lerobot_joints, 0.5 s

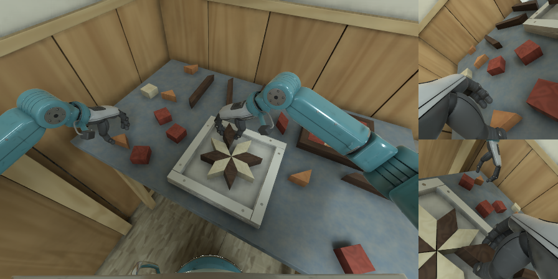R joints 58 29 -55 96 64 -68 -10, 510 -66 66, -1 0 -100, 47 88 0, 32, tips 15 23 124, 21 69 125, 5 70 125. L joints 38 54 -34 105 54 -63 11, 521 299 55, 0 0 -100, -93 37 0, 51, tips 15 -14 125, 21 -79 125, 4 -80 125. Torso joints 310. Base. Camera 142 0 517, 61 0 -80, 0 -100 0
{"right_j1.pos": 57.9, "right_j2.pos": 29.1, "right_j3.pos": -55.2, "right_j4.pos": 96.0, "right_j5.pos": 63.6, "right_j6.pos": -67.9, "right_j7.pos": -10.1, "right_grip.pos": 33, "right_thumb_x.pos": 14.6, "right_thumb_y.pos": 22.7, "right_thumb_z.pos": 124.5, "right_index_x.pos": 21.5, "right_index_y.pos": 68.8, "right_index_z.pos": 125.1, "right_middle_x.pos": 4.6, "right_middle_y.pos": 69.7, "right_middle_z.pos": 125.3, "left_j1.pos": 37.8, "left_j2.pos": 54.2, "left_j3.pos": -33.6, "left_j4.pos": 104.7, "left_j5.pos": 54.2, "left_j6.pos": -63.3, "left_j7.pos": 11.2, "left_grip.pos": 53, "left_thumb_x.pos": 15.4, "left_thumb_y.pos": -13.9, "left_thumb_z.pos": 124.5, "left_index_x.pos": 20.8, "left_index_y.pos": -79.3, "left_index_z.pos": 125.5, "left_middle_x.pos": 4.1, "left_middle_y.pos": -79.6, "left_middle_z.pos": 125.3, "t1.pos": 310.0, "forward.pos": 0.0, "left.pos": 0.0, "turn_left.pos": 0.0}

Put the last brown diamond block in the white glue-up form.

{"right_j1.pos": 56.3, "right_j2.pos": 28.9, "right_j3.pos": -55.8, "right_j4.pos": 94.6, "right_j5.pos": 62.7, "right_j6.pos": -65.8, "right_j7.pos": -11.5, "right_grip.pos": 17, "right_thumb_x.pos": 15.3, "right_thumb_y.pos": 39.0, "right_thumb_z.pos": 121.1, "right_index_x.pos": 21.0, "right_index_y.pos": 58.6, "right_index_z.pos": 122.6, "right_middle_x.pos": 4.0, "right_middle_y.pos": 64.2, "right_middle_z.pos": 123.4, "left_j1.pos": 37.8, "left_j2.pos": 54.2, "left_j3.pos": -33.6, "left_j4.pos": 104.7, "left_j5.pos": 54.2, "left_j6.pos": -63.3, "left_j7.pos": 11.2, "left_grip.pos": 53, "left_thumb_x.pos": 15.5, "left_thumb_y.pos": -13.5, "left_thumb_z.pos": 124.5, "left_index_x.pos": 20.8, "left_index_y.pos": -79.2, "left_index_z.pos": 125.5, "left_middle_x.pos": 4.2, "left_middle_y.pos": -79.7, "left_middle_z.pos": 125.2, "t1.pos": 310.0, "forward.pos": 0.0, "left.pos": 0.0, "turn_left.pos": 0.0}
